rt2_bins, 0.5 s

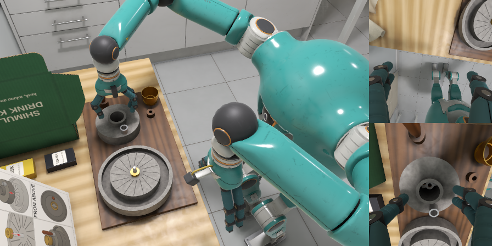R 561 -250 99, -1 0 -100, -100 1 1, 78, tips 0 -48 146, 12 47 147, -12 47 147. L 448 181 236, 0 0 -100, 0 -100 0, 126, tips 0 75 145, 12 -74 147, -12 -74 147. Base. Camera 667 445 877, -28 -57 -77, -91 40 4

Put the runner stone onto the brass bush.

0 130 128 110 128 128 128 127 128 134 128 128 122 128 128 121 128 128 128 128 128 128 128 0 128 128 128 128 128 128 128 128 128 128 128 128
